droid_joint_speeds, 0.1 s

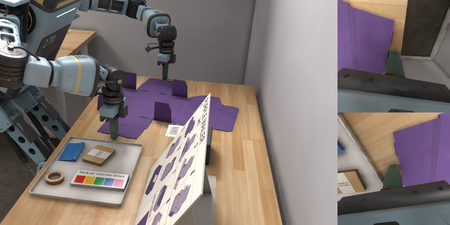R joints 107 64 -96 108 79 -76 53, 466 -345 12, 1 0 -100, 12 99 0, 0. L joints 106 42 -92 94 -100 80 -134, 533 229 12, 0 0 -100, 11 99 0, 0. Torso joints 386. Base. Camera 815 -1403 656, -14 88 -45, 98 18 4

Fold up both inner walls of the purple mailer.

[0.08, -0.07, -0.11, -0.01, 0.02, 0.03, 0.06, 1.00, 0.00, -0.06, 0.00, -0.02, 0.00, 0.02, 0.04, 1.00, 0.005, 0.000, 0.000, 0.00]
